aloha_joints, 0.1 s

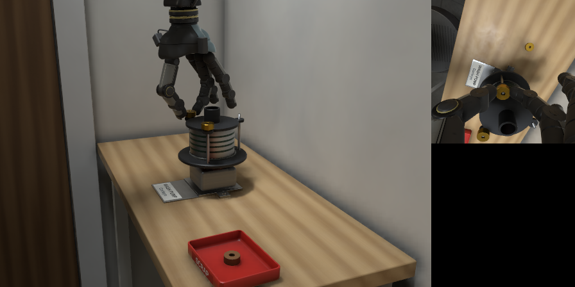R joints 1 18 2 120 0 39 -3, 611 2 168, 5 0 -100, 100 7 5, 20, tips 0 -23 175, 30 97 175, 0 21 178, -30 97 176. Torso joints 517. Camera 51 -839 409, 57 76 -31, 80 -60 0
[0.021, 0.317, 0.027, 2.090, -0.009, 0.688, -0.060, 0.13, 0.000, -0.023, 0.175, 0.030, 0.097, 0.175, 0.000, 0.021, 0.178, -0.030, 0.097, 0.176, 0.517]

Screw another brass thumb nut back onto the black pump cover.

[0.022, 0.314, 0.027, 2.088, -0.008, 0.694, -0.059, 0.15, 0.000, -0.025, 0.176, 0.030, 0.100, 0.174, 0.000, 0.022, 0.178, -0.030, 0.098, 0.175, 0.517]
